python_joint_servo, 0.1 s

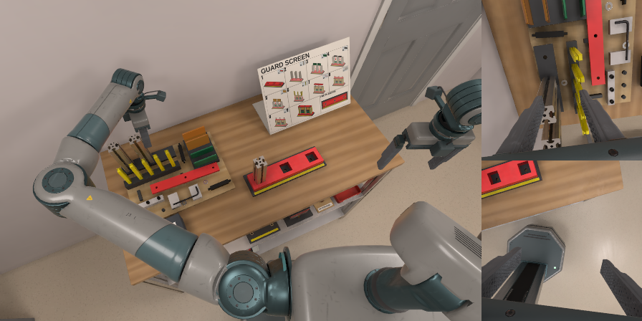R joints 108 47 -74 136 -60 100 -87, 380 -202 379, 0 0 -100, 0 -100 0, 128. L joints 112 68 -117 86 -87 90 -50, 570 599 228, -6 13 -99, -91 -41 0, 58. Torso joints 791. Base. Camera 24 229 1084, 46 3 -89, 1 -100 -3
right.servo_j([1.889, 0.827, -1.300, 2.373, -1.050, 1.748, -1.515])
right.gripper.move(0.128)
left.servo_j([1.963, 1.186, -2.043, 1.503, -1.526, 1.566, -0.869])
left.gripper.move(0.058)
torso.move(0.791)
base.move(0.000, 0.000, 0.000)

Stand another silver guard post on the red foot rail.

left.servo_j([1.925, 1.180, -2.034, 1.339, -1.542, 1.542, -1.020])
